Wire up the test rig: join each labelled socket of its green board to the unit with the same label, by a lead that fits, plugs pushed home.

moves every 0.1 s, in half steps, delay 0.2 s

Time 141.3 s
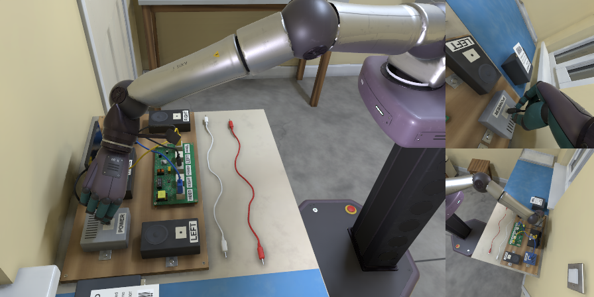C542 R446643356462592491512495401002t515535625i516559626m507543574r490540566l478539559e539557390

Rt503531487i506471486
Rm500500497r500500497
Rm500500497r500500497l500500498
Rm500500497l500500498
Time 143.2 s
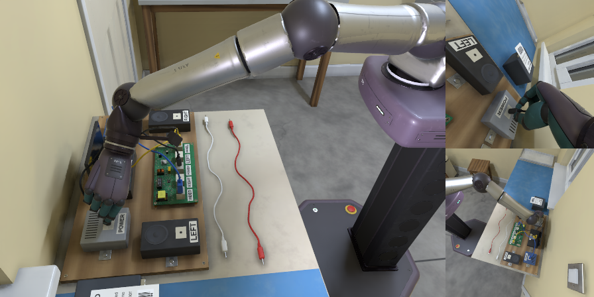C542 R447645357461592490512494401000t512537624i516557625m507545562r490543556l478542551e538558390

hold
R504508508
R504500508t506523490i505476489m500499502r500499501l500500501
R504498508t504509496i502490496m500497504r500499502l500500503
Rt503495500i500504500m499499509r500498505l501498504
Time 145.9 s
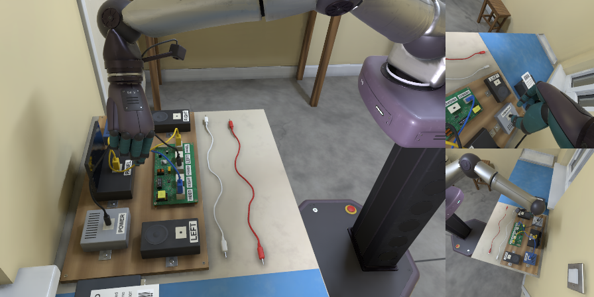C542 R464612372478598503544512411010t515529624i515565626m506543574r490540566l479539559e545538389

R582494636532456475500
R583500639532456475500
R584508637534456476500
R584522631534456476500
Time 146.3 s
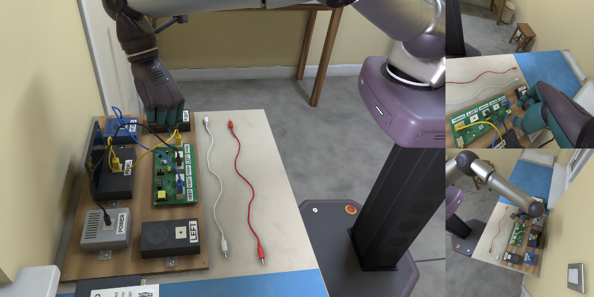C542 R477610394488598516567520428010t515529624i515565626m506543574r490540566l479539559e546535390

R585540622534456476500
R585562614532456475500
R588578607534454476500
R587592602534454476500
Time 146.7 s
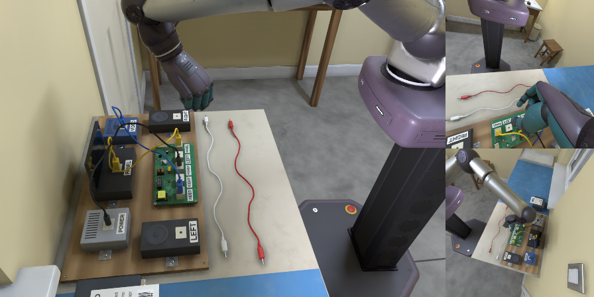C542 R491614415495595532585521451010t515529624i515565626m506543574r490540566l479539559e549535387

R589598598534454476500e512572436
R589602598532454475500e517610421
R586602595531456477500e526636414
R575596589531458479500e529646423
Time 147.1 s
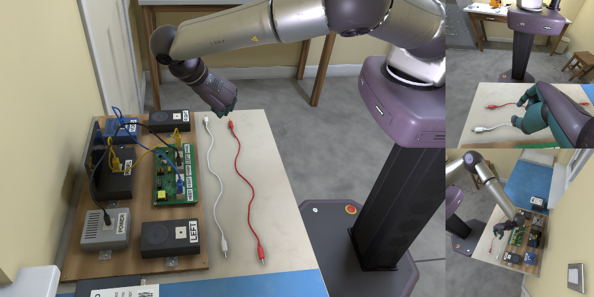C542 R505629433497588548596515478010t515529624i515565626m506543574r490540566l479539559e551542379

R557586581530462481500e522630448
R522570565522468484500e512618470
R485556543517476489500e503602492
R444536521e483578518
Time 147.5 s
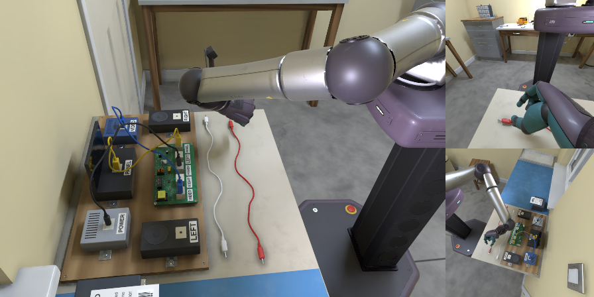C542 R517644447495579561600505503010t515529624i515565626m506543574r490540566l479539559e554563366

R418522503505494498500e465552539
R408510496503498499500
R415508494
R436504495
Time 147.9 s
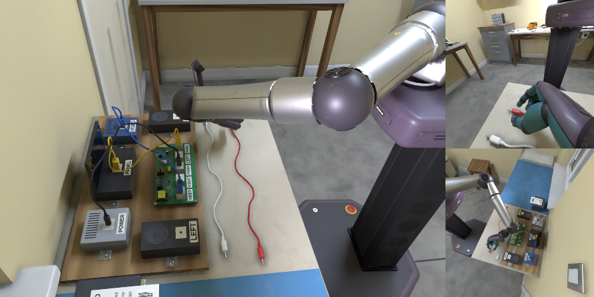C542 R507650451493576565599500511010t515529624i515565626m506543574r490540566l479539559e553577368

R458502498
R477502498
R489500501
hold
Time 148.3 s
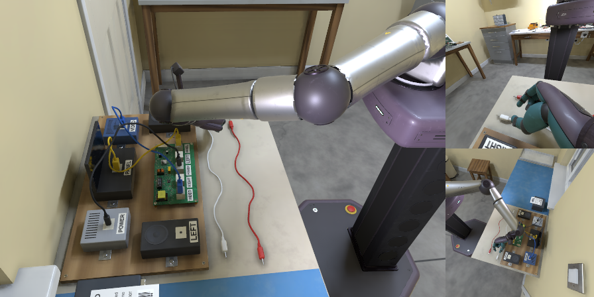C542 R497651450493575565599500511010t515529624i515565626m506543574r490540566l479539559e546581375

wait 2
R499504508
R499508516
R496518530
R494526540500502500500e486528529
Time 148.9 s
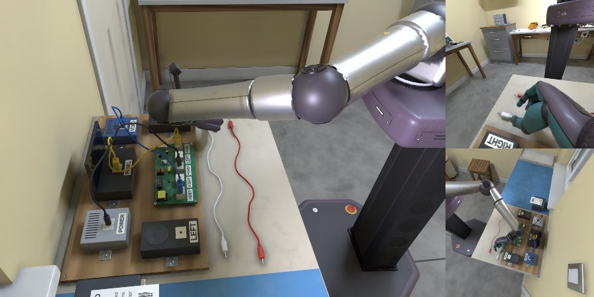C542 R496651450492575565599500511010t515529624i515565626m506543574r490540566l479539559e546581377

R494532542e484542533
R495534539e490542528
R497532527
R499528515
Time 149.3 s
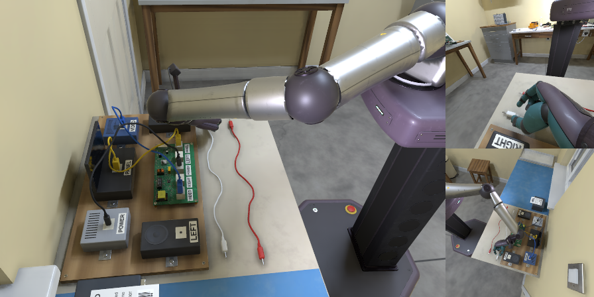C542 R494655455493575565599500510010t515529624i515565626m506543574r490540566l479539559e543585381

R500520506
R501514504
hold
hold
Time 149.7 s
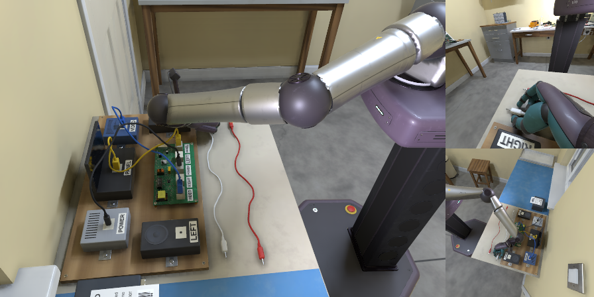C542 R494660458493575565599500510010t515529624i515565626m506543574r490540566l479539559e542590384

hold
R504500501t499505500i500494500
hold
Rt499505500i500494500
Rt499505500i501493500
